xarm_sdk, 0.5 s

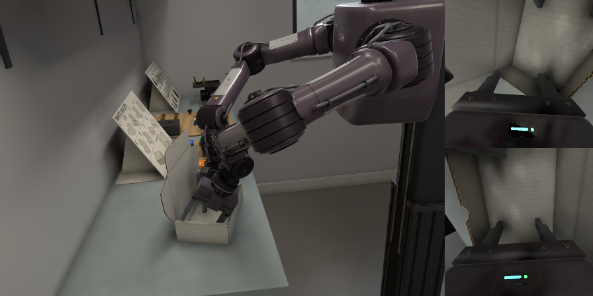R 482 -18 876, 3 18 -98, 99 -15 0, 70. L 519 110 915, 57 5 -82, -82 -1 -57, 81. Base. Camera 357 945 1476, 9 -92 -38, -99 -6 -8
right.set_servo_cartesian([481.5, -18.1, 876.2, 179.7, -10.3, 81.1])
right.set_gripper_position(542)
left.set_servo_cartesian([519.0, 109.9, 915.0, -145.5, 1.7, -87.9])
left.set_gripper_position(627)
base.move(0.0, 0.0, 0.0)

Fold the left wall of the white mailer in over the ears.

right.set_servo_cartesian([475.9, -25.6, 934.7, 178.0, -10.3, 80.8])
right.set_gripper_position(544)
left.set_servo_cartesian([504.8, 107.0, 960.5, -150.9, -1.0, -87.5])
left.set_gripper_position(617)
